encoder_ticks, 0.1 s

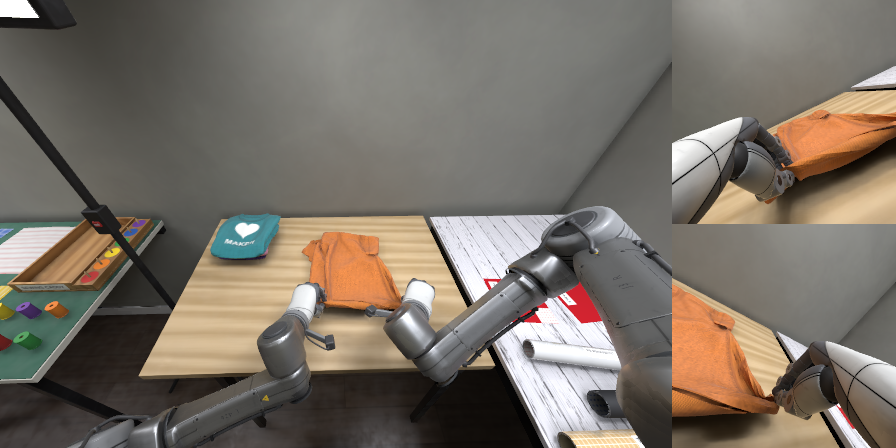R joints 70 47 -121 130 13 -107 152, 517 -230 59, 29 -19 -94, 79 -51 34, 0, tips 19 52 132, 26 59 137, 7 54 133, -11 52 131. L joints 15 27 -62 119 -27 -69 79, 518 30 59, 36 -24 -90, -93 1 -38, 0, tips 18 -46 133, 25 -62 136, 7 -61 135, -11 -55 132. Torso joints 748. Base. Camera 139 -3 677, 76 -2 -65, -3 -100 0
2839,2585,666,3524,2190,825,3781,0,19,52,132,26,59,137,7,54,133,-11,52,131,2223,2358,1344,3400,1742,1267,2952,0,18,-46,133,25,-62,136,7,-61,135,-11,-55,132,748,0,0,2048

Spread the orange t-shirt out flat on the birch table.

2790,2580,678,3521,2155,800,3773,0,20,68,124,22,44,130,6,50,132,-11,52,131,2197,2360,1330,3396,1711,1279,2965,0,20,-66,123,22,-47,130,6,-54,132,-11,-55,132,749,0,0,2048
